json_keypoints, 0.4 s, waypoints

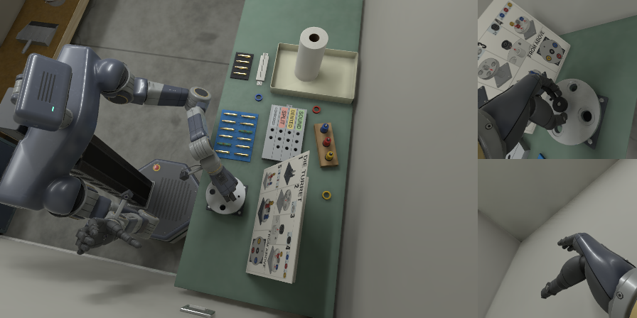R 350 -304 557, 82 -26 50, -52 -1 85, 96, tips 15 -12 123, 21 106 124, 4 106 125, -13 107 122, -28 104 102. L 500 -48 100, 0 0 -100, -75 66 0, 38, tips 15 -20 124, 24 -73 125, 6 -73 125, -10 -40 63, -21 -40 56. Base. Camera 680 -303 1271, -12 32 -94, 98 20 -6
{"right": {"points": [251.1, -272.7, 496.4, 380.4, -303.0, 507.5, 319.6, -304.1, 606.3], "thumb": [14.9, -12.1, 123.1], "index": [21.1, 105.7, 124.2], "middle": [4.0, 106.3, 125.3], "ring": [-12.5, 106.7, 121.6], "little": [-28.1, 104.4, 102.2]}, "left": {"points": [500.1, -48.9, 219.5, 478.0, -29.4, 99.7, 521.5, -67.6, 99.4], "thumb": [15.2, -20.4, 124.1], "index": [23.9, -73.3, 125.0], "middle": [5.9, -73.4, 124.8], "ring": [-9.9, -40.2, 62.6], "little": [-21.2, -39.8, 55.7]}, "base": [0.0, 0.0, 0.000]}

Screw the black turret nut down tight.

{"right": {"points": [251.2, -273.4, 496.2, 380.5, -303.7, 507.2, 319.8, -304.9, 606.0], "thumb": [14.9, -12.0, 123.1], "ring": [-12.6, 106.7, 121.6]}, "left": {"points": [500.5, -49.9, 219.1, 474.9, -51.1, 99.2, 525.5, -47.6, 99.1], "thumb": [15.1, -24.3, 124.1], "index": [23.9, -69.3, 125.0], "middle": [5.9, -69.4, 124.8], "ring": [-9.7, -40.1, 65.5], "little": [-21.4, -39.2, 58.8]}}
